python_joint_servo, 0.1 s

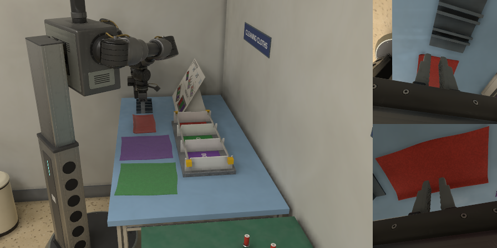R joints 84 -18 -117 82 -64 -2 41, 405 91 883, 0 0 -100, -52 -86 0, 16. L joints 85 34 -110 107 -68 -11 40, 468 245 908, 0 0 -100, 86 -51 0, 16. Torso joints 837. Base. Camera -606 -1540 1662, 57 71 -41, 78 -63 1
right.servo_j([1.463, -0.307, -2.040, 1.423, -1.124, -0.037, 0.716])
right.gripper.move(0.016)
left.servo_j([1.480, 0.601, -1.928, 1.860, -1.195, -0.186, 0.698])
left.gripper.move(0.016)
torso.move(0.837)
base.move(0.000, 0.000, 0.000)

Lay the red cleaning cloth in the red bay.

right.servo_j([1.370, -0.300, -2.039, 1.357, -1.133, -0.100, 0.641])
right.gripper.move(0.056)
left.servo_j([1.482, 0.600, -1.927, 1.860, -1.196, -0.184, 0.699])
